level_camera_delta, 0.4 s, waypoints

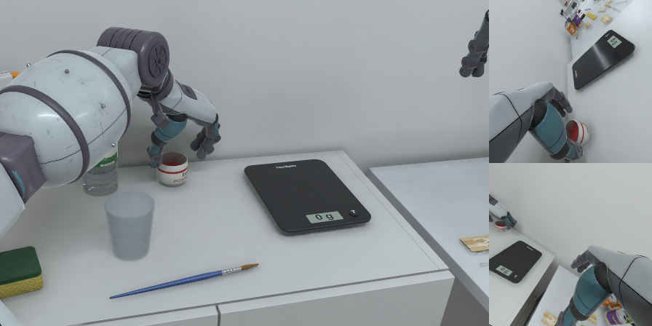R 408 305 848, 0 100 0, -29 0 96, 119, tips 21 -14 152, 30 130 154, 6 130 155. L -81 515 947, -20 94 27, -80 0 -59, 70, tips 21 -13 154, 30 -104 155, 6 -104 154. Camera 579, 3 48 87, 100 -7 0

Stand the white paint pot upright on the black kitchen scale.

R500500500 L493531508500500500489t500496500i500508500m500508500
